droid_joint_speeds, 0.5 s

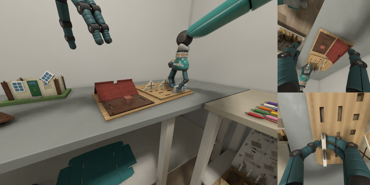R joints 102 121 -100 102 105 -63 11, 361 -584 59, 4 -1 -100, 97 -22 4, 19, tips 0 -19 146, 12 18 146, -12 18 147. L joints 142 29 -85 85 -65 72 95, 441 -160 238, 5 -25 -97, 99 17 0, 126, tips 0 75 145, 12 -74 147, -12 -74 147. Torso joints 379. Base. Head -46 18. Camera 160 -67 186, 66 -68 -31, -72 -70 0

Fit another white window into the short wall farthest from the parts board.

[0.00, 0.00, 0.00, 0.00, 0.00, 0.00, 0.00, 1.00, 0.000, 0.019, 0.000, 0.000, -0.016, 0.000, 0.000, -0.019, 0.000, 0.00, 0.00, 0.00, 0.00, 0.00, 0.00, 0.00, 0.00, 0.000, 0.000, 0.000, 0.000, 0.000, 0.000, 0.000, 0.000, 0.000, 0.000, 0.000, 0.000, 0.000, 0.00, 0.00]
